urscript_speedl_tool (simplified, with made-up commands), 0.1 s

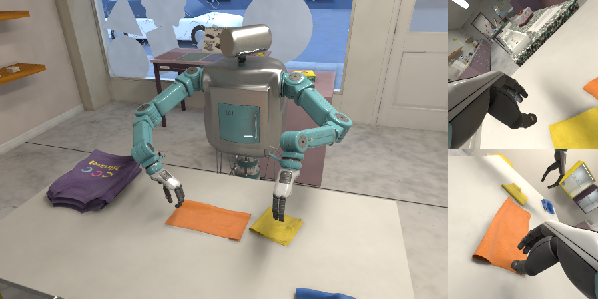R -220 756 983, 3 100 -2, 82 -3 -57, 26, tips 15 26 125, 21 68 126, 4 67 125. L 151 665 800, 0 100 -1, 33 0 94, 39, tips 15 -20 124, 21 -74 125, 4 -75 126. Base. Camera 1618, -2 48 88, 100 4 0

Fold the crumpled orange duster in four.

right: speedl(in_tool([0.025, 0.007, 0.043, -0.05, 0.04, -0.57]), a=5)
right: rq_move(182)
right: set_thumb([0.000, 0.000, 0.000])
right: set_index([0.000, 0.000, 0.000])
right: set_middle([0.000, 0.000, 0.000])
left: speedl(in_tool([0.000, 0.000, 0.000, 0.00, 0.00, 0.00]), a=5)
left: rq_move(150)
left: set_thumb([0.000, 0.000, 0.000])
left: set_index([0.000, 0.000, 0.000])
left: set_middle([0.000, 0.000, 0.000])
set_base([0.000, 0.000, 0.00])
